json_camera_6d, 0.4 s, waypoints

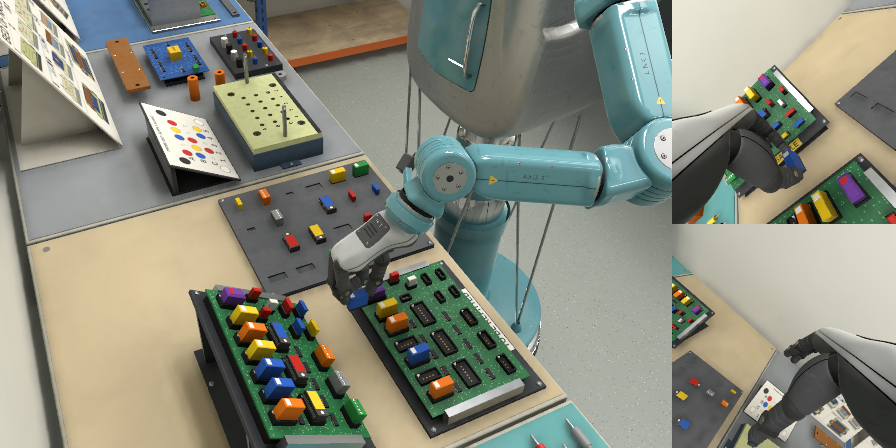R -66 -339 954, -1 74 67, -91 27 -32, 96, tips 15 -12 123, 21 106 124, 4 106 125. L 28 95 936, -2 74 67, 90 -27 33, 12, tips 15 -27 124, 15 -65 125, 6 -43 65. Base. Camera 780, 1 -74 -67
{"right": {"position": [-0.066, -0.339, 0.954], "rotation": [0.421, 0.611, -0.671, -0.907, 0.273, -0.321], "gripper": 0.096, "thumb": [0.015, -0.012, 0.123], "index": [0.021, 0.106, 0.124], "middle": [0.004, 0.106, 0.125]}, "left": {"position": [0.028, 0.095, 0.936], "rotation": [-0.429, -0.610, 0.666, 0.903, -0.271, 0.333], "gripper": 0.012, "thumb": [0.015, -0.027, 0.124], "index": [0.015, -0.065, 0.125], "middle": [0.006, -0.043, 0.065]}, "base": [0.000, 0.000, 0.000]}

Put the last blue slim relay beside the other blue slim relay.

{"right": {"position": [-0.067, -0.339, 0.954], "rotation": [0.421, 0.611, -0.670, -0.907, 0.272, -0.321], "gripper": 0.096, "thumb": [0.015, -0.012, 0.123], "index": [0.021, 0.106, 0.124], "middle": [0.004, 0.106, 0.125]}, "left": {"position": [0.103, 0.144, 0.889], "rotation": [-0.430, -0.609, 0.667, 0.902, -0.274, 0.332], "gripper": 0.000, "thumb": [0.016, -0.039, 0.121], "index": [0.017, -0.053, 0.121], "middle": [0.006, -0.044, 0.063]}, "base": [0.000, 0.000, 0.000]}
